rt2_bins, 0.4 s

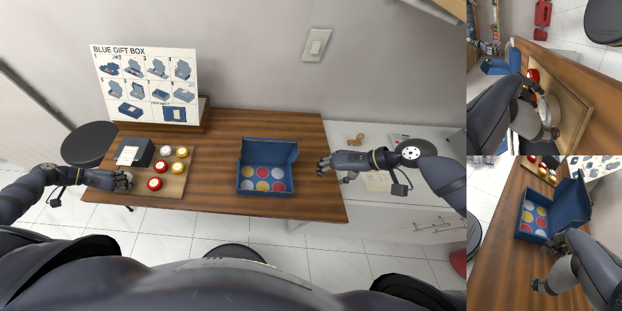R 421 -296 996, 0 0 -100, 30 95 0, 52, tips 15 13 125, 21 80 126, 4 81 126, -13 81 122, -28 83 109. L 373 481 891, 60 -19 -78, 30 95 0, 46, tips 15 -5 124, 15 -88 125, 6 -43 74, -10 -40 66, -21 -39 60. Base. Head 7 57. Camera 120 8 1546, 54 6 -84, 11 -99 0

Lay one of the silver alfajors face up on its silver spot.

0 128 128 128 128 128 128 116 128 128 128 128 128 128 128 128 128 128 128 128 128 128 128 128 128 128 128 128 128 202 128 118 128 129 139 128 128 128 126 128 128 126 128 128 126 128 128 128 128 128
